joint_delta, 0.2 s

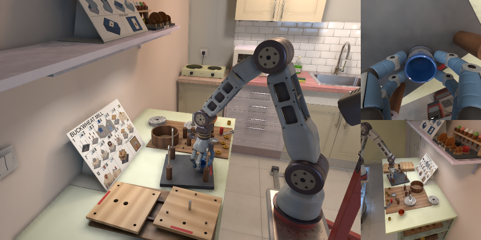R joints 22 20 126 -1 34 99, 688 -159 51, 0 -1 -100, -50 -87 0, 44, tips 19 -30 146, 18 29 147, -18 29 146, -18 -30 146. Torso joints 388. Base. Camera 550 812 746, 22 -88 -43, -97 -25 1

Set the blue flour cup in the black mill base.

R500499500500501500508t500497500i500505500m500504500r500496500
